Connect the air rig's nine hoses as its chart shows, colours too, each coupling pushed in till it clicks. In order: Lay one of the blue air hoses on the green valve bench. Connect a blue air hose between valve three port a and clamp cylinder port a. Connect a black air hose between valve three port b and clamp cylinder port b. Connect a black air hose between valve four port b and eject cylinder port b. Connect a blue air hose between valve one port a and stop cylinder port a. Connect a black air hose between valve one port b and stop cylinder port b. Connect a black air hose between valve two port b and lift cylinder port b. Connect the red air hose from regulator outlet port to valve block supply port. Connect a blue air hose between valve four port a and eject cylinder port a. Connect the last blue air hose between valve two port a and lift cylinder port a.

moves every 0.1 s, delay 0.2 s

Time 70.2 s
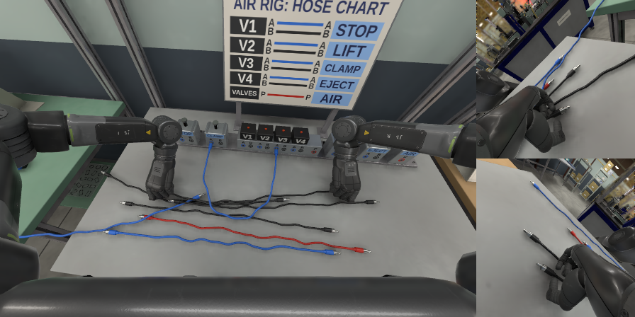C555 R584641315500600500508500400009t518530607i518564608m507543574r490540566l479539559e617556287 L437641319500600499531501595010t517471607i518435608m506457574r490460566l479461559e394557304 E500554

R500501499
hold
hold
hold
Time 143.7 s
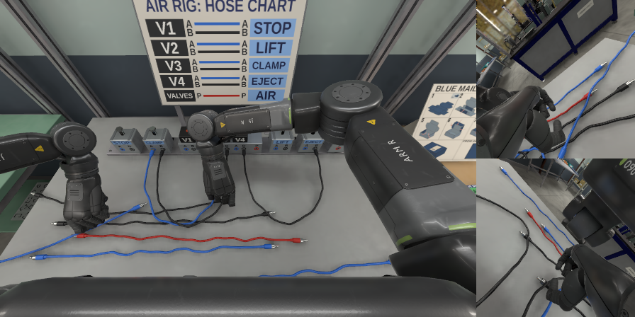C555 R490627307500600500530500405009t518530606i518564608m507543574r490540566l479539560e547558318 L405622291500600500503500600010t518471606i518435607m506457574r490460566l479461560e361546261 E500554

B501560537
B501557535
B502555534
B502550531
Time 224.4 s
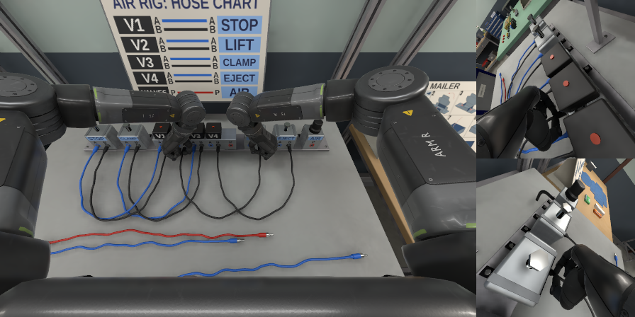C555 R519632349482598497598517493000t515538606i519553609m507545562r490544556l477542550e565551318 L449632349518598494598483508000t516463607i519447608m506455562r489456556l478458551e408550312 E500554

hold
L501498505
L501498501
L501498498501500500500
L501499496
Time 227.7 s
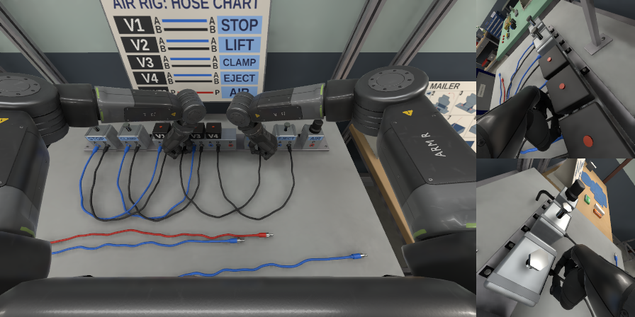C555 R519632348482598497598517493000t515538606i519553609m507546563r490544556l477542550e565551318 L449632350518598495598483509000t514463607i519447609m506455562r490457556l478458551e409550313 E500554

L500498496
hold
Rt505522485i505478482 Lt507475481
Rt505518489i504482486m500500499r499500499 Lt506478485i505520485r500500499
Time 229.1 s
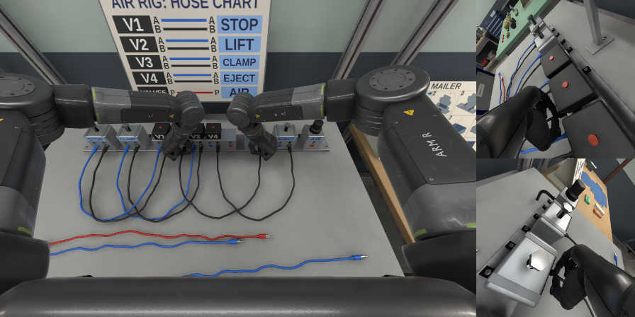C555 R519633347482598496598517493000t515538606i519553609m507545562r490544556l478542550e565551317 L449632348518598495598482509000t515462607i519448608m506455562r490457555l478458551e407550311 E500554

Rt505517489i504484487m500499503r500499502l501498502 Lt505482488i503515488m500501503r500501502l500501501
Rt503503497i501499495m499498507r500498506l501497504 Lt503495495i500500496m500502507r500503505l501502505
Rt502493501i499510498m499500507r500498506l501498508 Lt503506499i499489500r500502505l501502507
Rt503490503i499511499m500499505r500499504 Lt503508500i498487500m500501508r500502508l501501506
R501499499500500500500t502489503i499511500m500500502r500500502 L500498498t502509500i498487501m500500506
Rt500495500i499504501m500500502r500500502 Lt500505501i499495501r500500504l500500502
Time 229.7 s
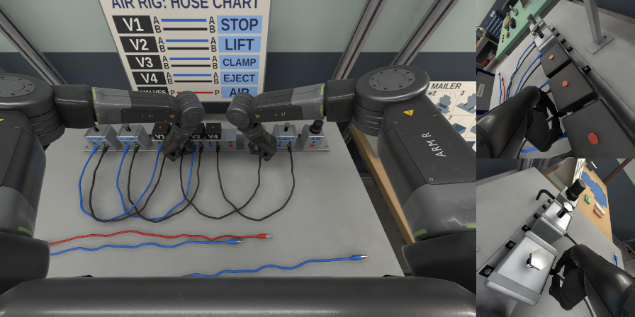C555 R519633347482598496598517493004t517533607i518561607m506544569r490541562l479539558e565551317 L449632348518598495598482508003t518466606i518440607m506457570r490459562l479461557e407550311 E500554

Rt500500498m500500504l500500501 Lt500501500r500500502
R501498499m500500504r500500502 L500498499i500502500l500500501
R501491498i500499500m500500502 L500491498
R501482496500501500500m500500501r500499501 L500483496500499500500
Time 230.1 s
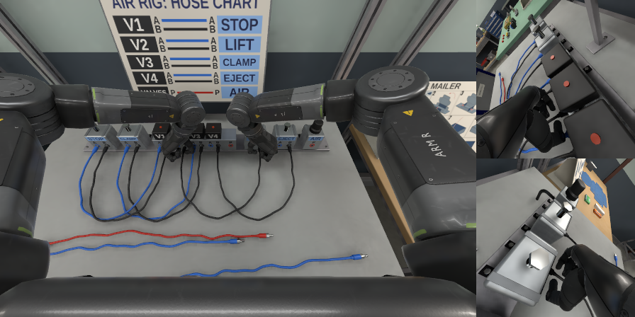C555 R519633347482598496598517493010t518529606i517565608m506543573r490541564l478539559e565551317 L449632348518598495598482508010t518471606i517435608m506457574r490460566l478461559e407550311 E500554

R502473490500504500500r500499501 L499474490500497500500e493485496
R505470482500507500500 L497470483500495500500e490481494
R507472473501511500500 L495471474501490500500
R507478467501515501500r500500501 L494477467501486500500
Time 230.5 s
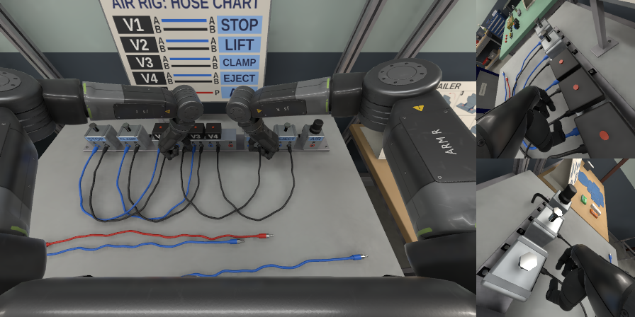C555 R519624344482598497598517488010t518530606i517565608m506543574r490540565l478539559e568546316 L449624345518598496598482512010t518471606i517435608m506457574r490460566l478461559e404545309 E500554

R506483468501518501500 L495483466502483500500
R506487470501519501500 L495488470502482500500
R505491473502519500500 L496492474502482499500
R505493475502519500500 L497493475502481499500
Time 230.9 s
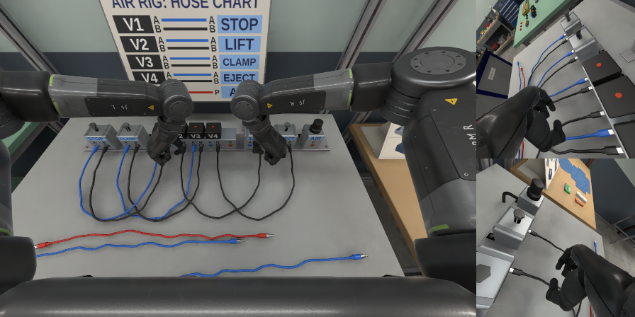C555 R521617333481598503593519468009t518530606i517565608m506543574r490540566l478539560e575543315 L446617333519598502593481531010t518471606i517435608m506457574r490460566l478461559e397541305 E500554

R504493475502518500500e510494497 L497494476503481500500
R504494477502517500500 L497494478503483500500
R503496484502512500500 L499496485502489500500
R502498493
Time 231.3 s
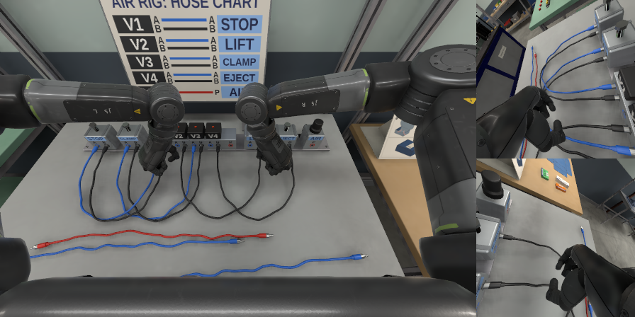C555 R523615324483598511582520447009t518530606i517565608m506543574r490540566l478539560e579541313 L445615324518598511583479552010t518471606i517435608m506457574r490460566l478461559e392541301 E500554

L501499499
L500499500499500500500
L500499499
hold
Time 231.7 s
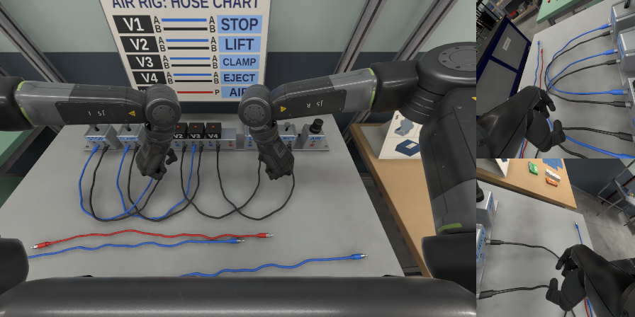C555 R523614323484598513580521443009t518530606i517565608m506543574r490540566l478539560e580541313 L444614323517598512581479555010t518471606i517435608m506457574r490460566l478461559e392541301 E500554

hold
hold
R500499498
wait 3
R498502491499505499500 L489501492500494501500
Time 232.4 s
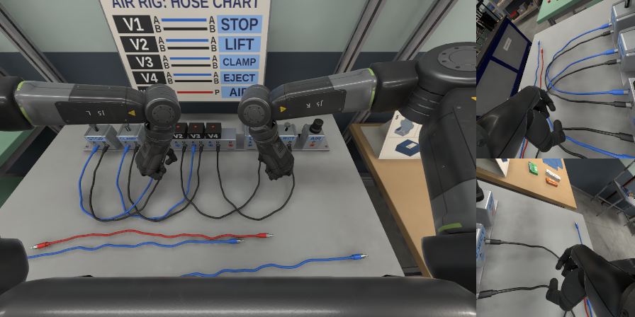C555 R523614322483598512580521443009t518530606i517565608m506543574r490540566l478539560e580541313 L444614323517598511581479555010t518471606i517435608m506457574r490460566l478461559e391541301 E500554

R496504483499511499500 L476502484499488502500
R494505477498514498500 L464504476498483502500
R493504476498514498500 L460505474498482502500
R494505477497514498500 L458505473498481502500e470503465
R495505477498515498500 L458505474497481503500
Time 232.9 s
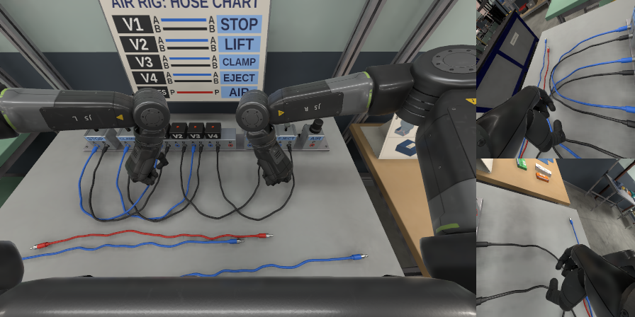C555 R521616316487598513572518433010t518530606i517565608m506543574r490540566l478539560e578543314 L434616317514598513571481568010t518471606i518435608m506457574r490460566l478461559e382543292 E500554

R495505478498515498500 L459505474497481502500
R495506477497514498500 L460506474497481502500
R495505477497514499500 L459505473497480502500
R495505477497514499500 L459504474497480502500
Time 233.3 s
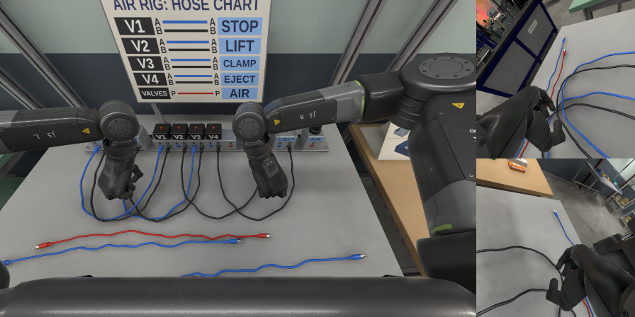C555 R519619308493599512558514419010t518530606i517565608m506543574r490540566l478539560e577546315 L418619308508599512552486584010t518471606i517435608m506457574r490460566l478461559e371546277 E500554

R495505477497514499500 L459505474497480502500
R495505478497514499500 L459505474497481502500
R495505478497514499500 L459505474496481501500
R496505478497515499500 L459505474496481501500
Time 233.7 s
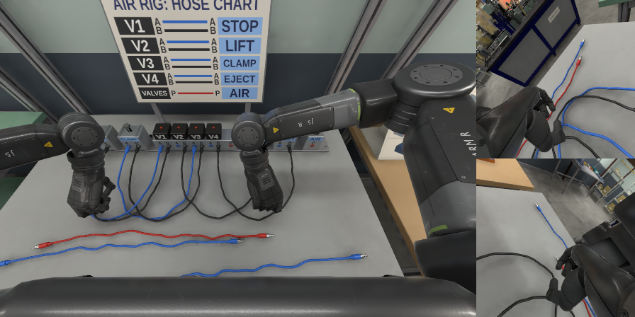C555 R517621299496600509542510410010t518530606i517565608m506543574r490540566l478539560e577549315 L401621298503599510528490595010t518471606i517435608m506457574r490460566l478461559e364549260 E500554

R496505478497515499500 L459505474496480501500
R495505478497514500500 L459505474497480501500
R495505478497514500500 L459505475497481500500
R495505478497514500500 L460505475497482500500
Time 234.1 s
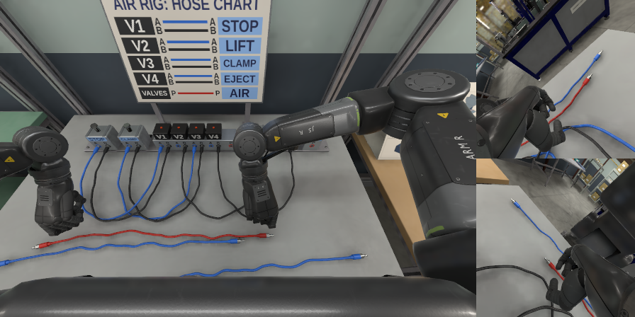C555 R515623291500600506523506403010t518530606i517565608m506543574r490540566l478539560e579552315 L385624288500600505502495600010t518471606i517435608m506457574r490460566l478461559e361551244 E500554

R496505478496515500500 L463504477497483500500e502505473
R496505480497513500500 L468503480497485500500e502506479
R498503486498509500500 L480502488498490500500
hold
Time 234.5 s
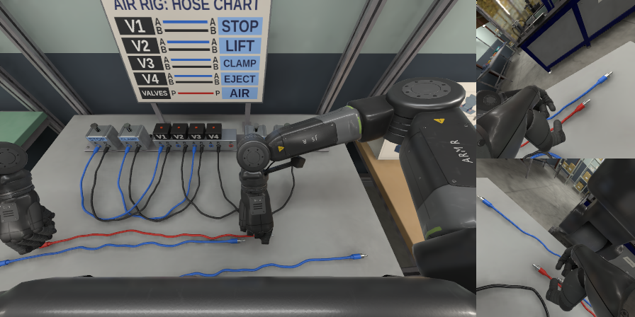C555 R513626283500600501504501400010t518530606i517565608m506543574r490540566l478539560e581555314 L370626279500600501478499598010t518471606i518435608m506457574r490460566l478461559e361553233 E500554

hold
hold
hold
hold
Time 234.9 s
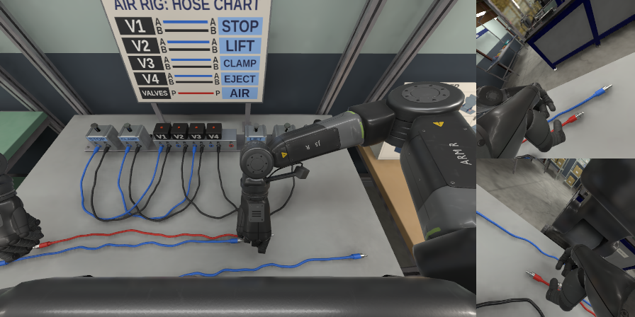C555 R512626280501600501499501400010t518530606i517565608m506543574r490540566l478539560e581556314 L366627277501600500472500596010t518471606i517435608m506457574r490460566l478461559e361554232 E500554

R501500501 L501499501
R501500502 L502499502
hold
hold
R501500500
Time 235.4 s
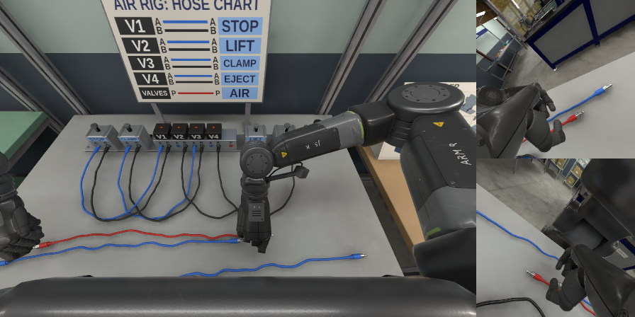C555 R512626280501600500499500400010t518530606i517565608m506543574r490540566l478539560e581556314 L366627278500600500472500596010t518471606i517435608m506457574r490460566l478461559e361553232 E500554

hold
R501502500 L500501500
R502513500500499500500 L500512500
R502525500 L500524500500501501500
R502532500499498501500 L501531500
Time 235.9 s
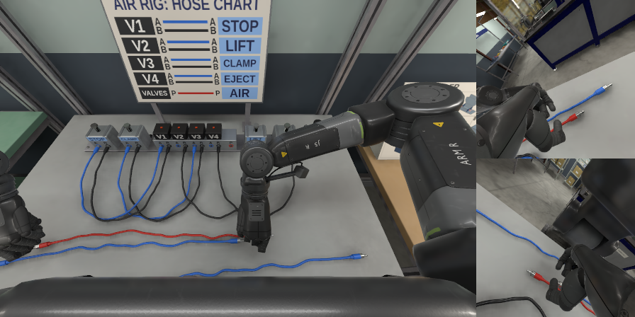C555 R512628281501600501499501400010t518530606i517565608m506543574r490540566l478539560e581557314 L366628278500600500472500596010t518471606i518435608m506457574r490460566l478461559e361553233 E500554

R502531501 L501530500
R502525501 L501524500
R502518500 L500517500
R501510500 L501509500
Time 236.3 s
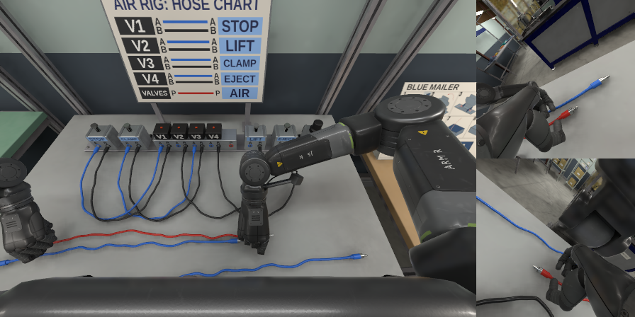C555 R512639280500600499501499400010t518530606i517565608m506543574r490540566l478539560e580564313 L366639278500600500473500596010t518471606i518435608m506457574r490460566l478461559e361553238 E500554

hold
R501501500501499500500
hold
hold
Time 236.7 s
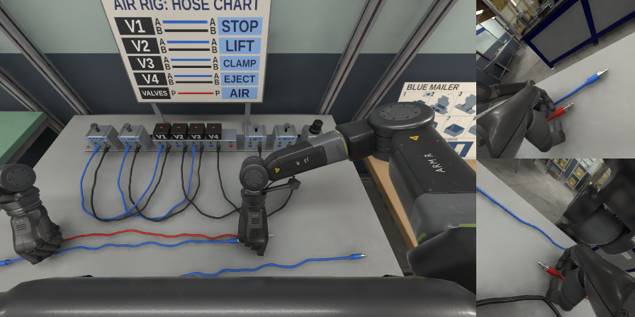C555 R512642281500600499501499400009t518530606i518564607m506543574r490540566l478539560e579566313 L366642278500600500473500596010t518471606i518436607m506457574r490460566l478461559e361553240 E500554

R501500501500500500500 Li500501501
hold
R499498501i500500502
hold
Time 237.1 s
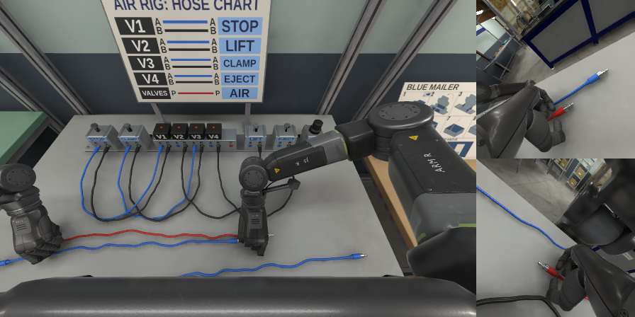C555 R512642281500600500502500400009t518530606i518564607m506543574r490540566l478539560e579566313 L366642278500600499473501596010t518471606i518436607m506457574r490460566l478461559e361553240 E500554

R499500501
L500501501501500500500
R500502500 Li500501501
Ri499501500
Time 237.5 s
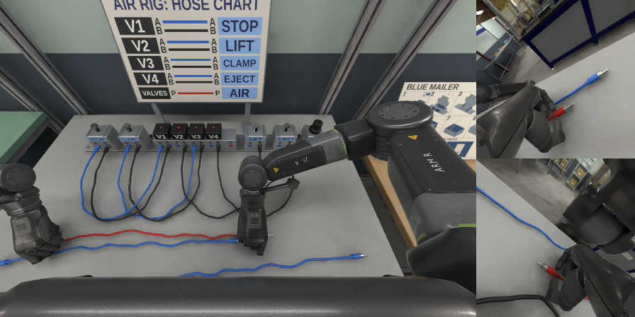C555 R512642281500600500502500400009t518530606i518564608m506543574r490540566l478539560e578566314 L366642278500600499473501596009t518470606i518436608m506457574r490460566l478461559e361553240 E500554

L501501501
Ri499502501
Rt500502500i500498501 Lt499497500i500503500
Rt499505501i500496501 Lt500495500i501505500
hold
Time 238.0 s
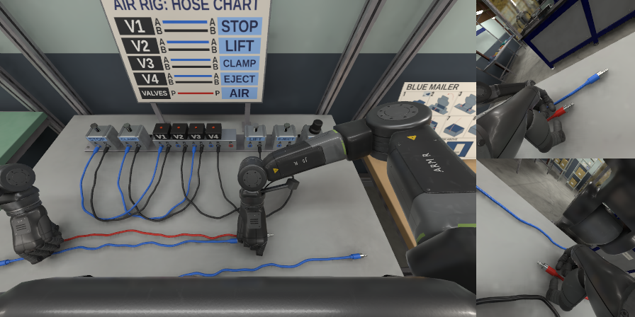C555 R512642280500600500502500400009t518530606i518563607m506543574r490540566l478539560e578566314 L365642278500600499473500596009t518470606i518436608m506457574r490460566l478461559e361553240 E500554

Rt500504500i501496500 Lt500497500i500500499
Ri500495501 Li500499500
Lt500499500
Rt500502500i500496501 Lt500498500
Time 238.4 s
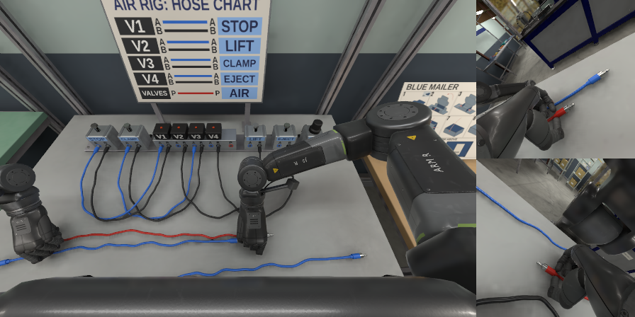C555 R512642280500600500502500400001t517535606i519558607m506543574r490540566l478539560e578566314 L366642278500600500473500596004t518465606i518437607m506457574r490460566l478461559e361553240 E500554

Ri501495500 Lt500498500
R501501502t500498500i500499500 Lt500498500
Rt501508495i502491495m500500499r500500498l500500499
Rt502518489i503483489m500500497r500500497l501500497 Lt500499500
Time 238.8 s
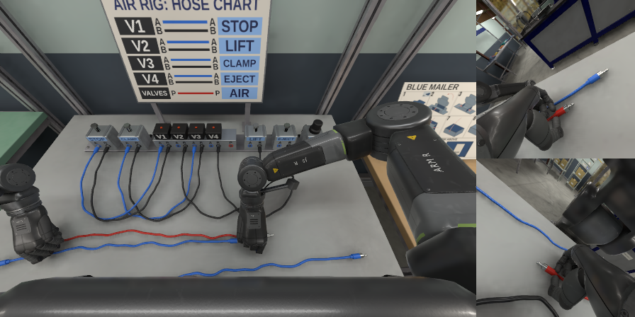C555 R512642280500600500502500400000t518535607i519555608m506543574r490540566l478539560e578566314 L366642278500600500473500596002t518463606i518436607m506457574r490460566l478461559e361553240 E500554

Rt503524484i505479484
Rt503522485m500500497r500500497 Lt500499500
Rm500500497r500500497l501500498 Lt500503500
Rm500500497l500500498 Lt501498497i501506498m500500499r500500499l501500499
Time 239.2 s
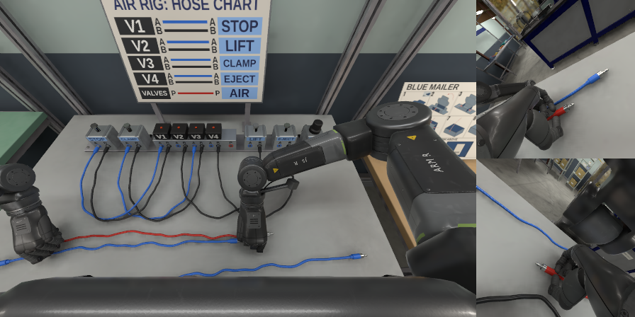C555 R512642281500600500502500400000t518538605i519553606m506544571r490540563l479539557e578566314 L366642278500600500473500596001t518463607i518436608m506457574r490460566l478461559e361553240 E500554

Ri505480486m500500497r500500497l500500498 Lt500501500i500502500m500500501r500499500l501500500
Rt503522485m500500497l500500498 Lt500498500i499500500r500499500
Rm500500497r500500497l500501498 Li499498501m500500501r500500501l500500501
hold
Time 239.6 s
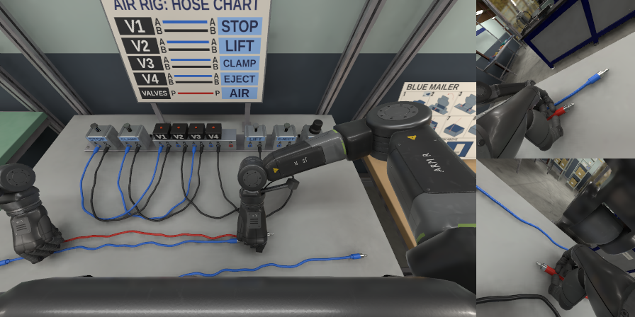C555 R512642281500600500502500400000t518538605i519554607m507544567r490540560l479539554e578566314 L366642278500600500473500596000t518463606i518438607m506457574r490459566l479461559e361553240 E500554

Ri505479485m500500497r500501498l500501498
Lt500499500
hold
Rm500501499r499501499l500501499 Lt500499500
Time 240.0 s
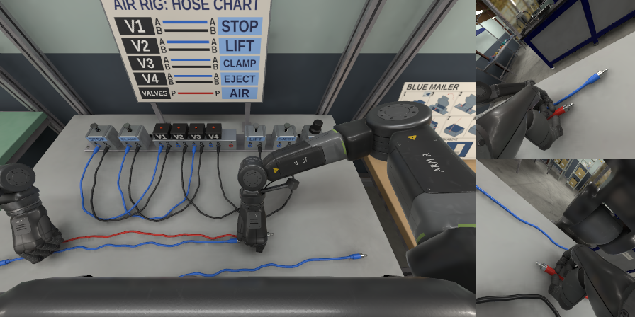C555 R512642281500600500502500400000t518538605i519554607m507544564r491541557l479541552e578566313 L365642278500600500473500596000t518462606i518437607m506457575r490460567l479461560e361553240 E500554

hold
hold
Rr500501499
Lt501498497i501505498m500500499r500500499l500500499
Lt501489492i502513494m500500497r500500497l500500497
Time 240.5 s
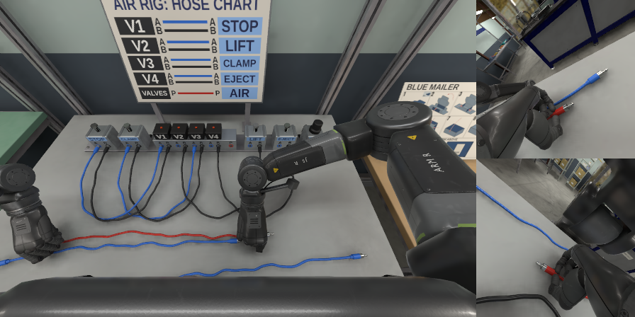C555 R512642281500600500502500400000t518538605i519554607m507545563r490542557l478542551e578566313 L366642278500600500473500596000t518461606i518437607m506457575r490460567l479461560e361553240 E500554

Lt503482486i504520488l501500497
Lt503482488m500500497r500500497
R501499500 L500499501i504517490m500500497r500500497l501499498
R501494500 L500494501t502482488i503518490m500500497r500500497l500500498
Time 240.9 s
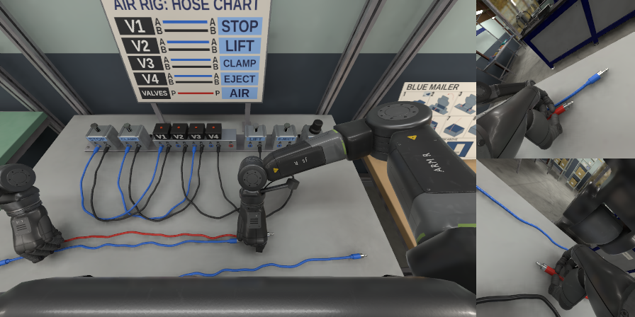C555 R512642281500600500502500400000t518538605i519554607m507545563r490542556l478542551e578566314 L366642278500600500473500596000t519458603i519441605m506457572r490460564l479461557e361553240 E500554

R501487500 L500487501m500500497r500500497l500500498
R500478500 L501478500t503481487i504519489m500500497r500500497l500500498
R500472500 L502471500t502484489i503517490m500500497l500499498
R500469500 L503468500t501487492i502513493m500500497r500499497l500499498
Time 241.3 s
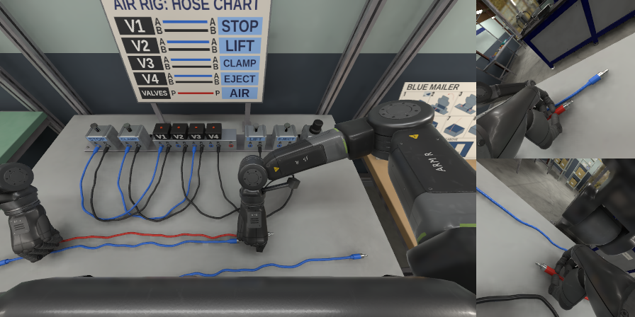C555 R512639280500600500502500400000t518538606i519554607m507545563r490542556l478542551e579563313 L366639278500600500473500596000t519458604i519441606m506457568r490460561l479460555e361553237 E500554

R500472500 L502471500t501489494i502512494m500500497l500499498
R500481500 L502481500t502487492i503514493m500500497r500499498l500499498
Lt502484490i503516491m500499498r500499498
L501498500t502487492i503513493m500499498l500499498
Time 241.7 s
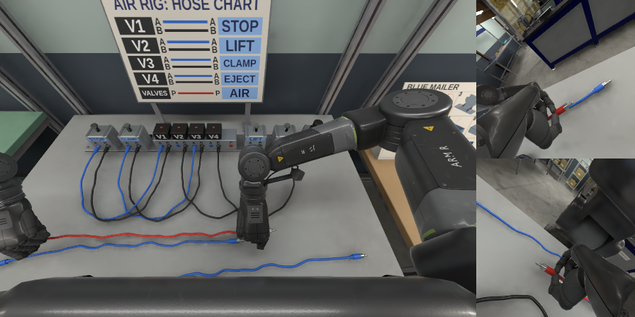C555 R511628281500600500502500400000t518538606i519554607m507545563r490542556l478542551e580558314 L366628278500600501473499596000t518458605i518442607m507457564r490459558l478459552e361553233 E500554

Lt501490495i502510495m500499499r499499499
Lt501490494m500499499r499499499
R508496502500499499500 L509496503500503501500m500499500r499498500
R521490506501497497500 L523490507500507503500
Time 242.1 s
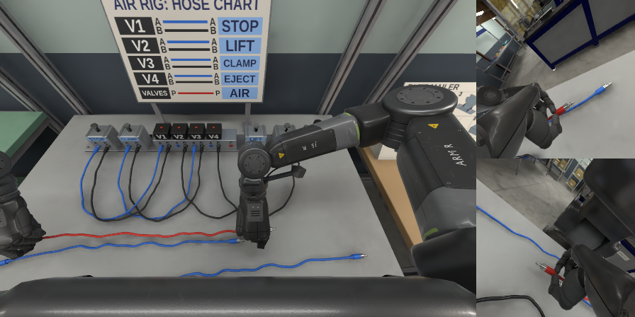C555 R511628281500600500502500400000t518538606i519554607m507545563r490542556l478542551e580557314 L366627278500600500473500596000t518458606i518442608m506455562r490458556l478458550e361553232 E500554

R534484511502494496500e521480494 L538483513501511505500
R544481514503492495500e526475491 L548479517502514506500
R547481516503491495500 L553479519502516506500t501488493i502512493l500500501
R546481517504491494500 L554481520502517505500t502486491i503514492
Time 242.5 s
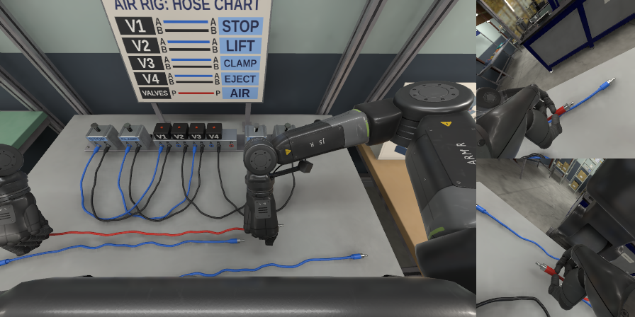C555 R520624283504600502507502400000t518538606i519554607m507545563r490542556l478542551e587551312 L376624281495600501483498599000t518458606i518442608m506455562r489457556l478458550e361552237 E500554

R544482519504490494500 L555482521502517505500t502484489i503516490
R543484520504489494500 L555484522502517505500t503482487i504518488
R542486521503489495500 L555486523503517504500t503480485i504519486
R540487522504489496500 L555487524503517504500t503478483i504521484e521487566
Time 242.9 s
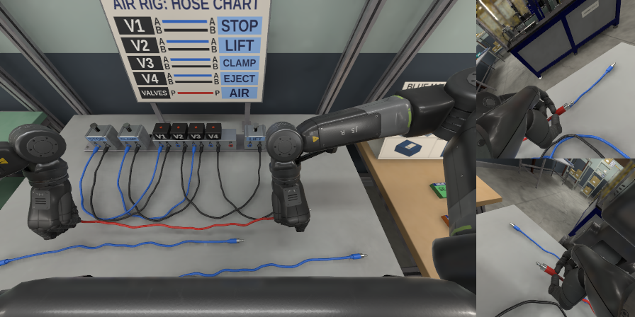C555 R537616290510599508520506402000t518538606i519554607m507545563r490542556l478542551e597543306 L396616289488599506506494600000t518458606i519442608m506455562r489456556l478458551e363549256 E500554

R538489523504488496500 L555489525504516503500
R536491524504487497500 L555490526504516503500
R535494525504487497500 L555493527503516502500e542487562
R533495526504487497500e514493486 L554495528503517501500t503480485i504520486e548483560
